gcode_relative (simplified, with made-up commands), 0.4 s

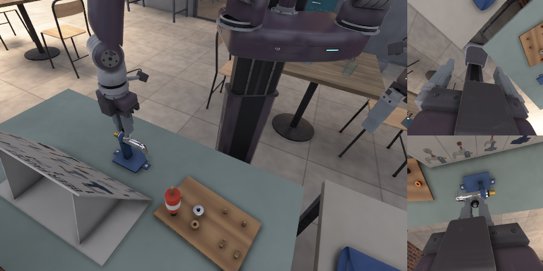R 215 -527 156, 0 0 -100, -57 -82 0, 19. L 406 83 309, 0 0 -100, 0 -100 0, 94. Base. Camera 689 -393 583, -70 15 -70, 14 99 7

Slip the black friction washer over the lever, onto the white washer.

T1 G91 G1 X-1.5 Y0.8 Z-9.7 A0.0 B0.0 C0.0 S0.0
